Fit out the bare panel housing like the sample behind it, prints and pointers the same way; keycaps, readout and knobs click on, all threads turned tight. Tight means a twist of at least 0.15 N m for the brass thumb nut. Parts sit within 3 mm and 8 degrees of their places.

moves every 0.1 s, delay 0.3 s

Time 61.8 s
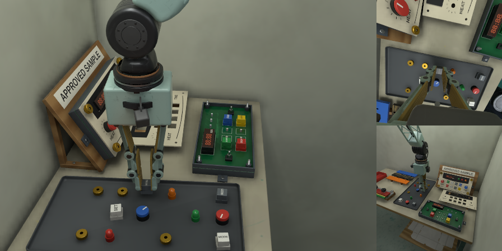C534 R480635399500600501600500499020e564470395

R540499550
R542500550500502498500
R542500550501503498500
R541501550502503498500
R542500550502503498500
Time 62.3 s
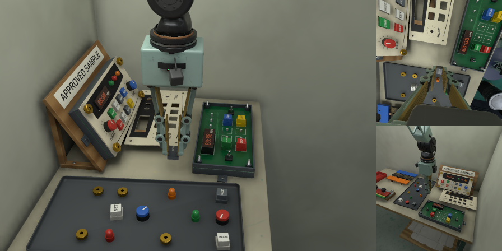C534 R496626419498600499600502495020e577457406

R541501549501503498500
R539501547501502498500
R535503543501502498500
R528509534
R520514525502502499500
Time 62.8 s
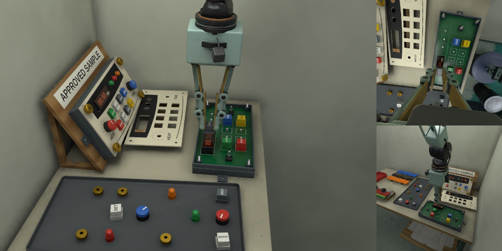C534 R519626444498600499599501489020e588450421

R510516514
R504512505
R500507501
hold
R500500500
